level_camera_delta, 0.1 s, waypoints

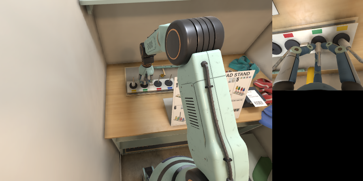R 61 633 533, 0 100 -1, -85 1 53, 17, tips 0 -14 146, 16 10 146, -15 9 146. Base. Camera 707, 0 81 58, 100 0 0

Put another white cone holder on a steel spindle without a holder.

R500507500500500500486t500505497i490495495m508497496 B500500500
